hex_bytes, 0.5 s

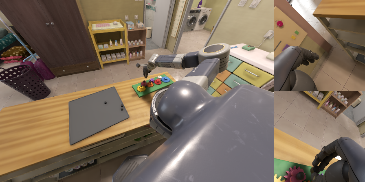R 79 512 643, 0 100 0, -16 0 99, 10, tips 15 32 124, 23 58 125, 6 56 125, -10 43 56, -22 42 51. L -494 545 -198, 0 100 0, 98 0 -18, 96, tips 15 12 123, 21 -106 124, 4 -106 125, -13 -107 122, -28 -104 102. Base. Head -50 48. Camera 1421, 0 74 67, 100 0 0

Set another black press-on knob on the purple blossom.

4C78879687F27ED8F2FFF8008008008008008008008008008008008008008008008058027FF800800800000800800800800800800800800800800800800800800800800800800800800
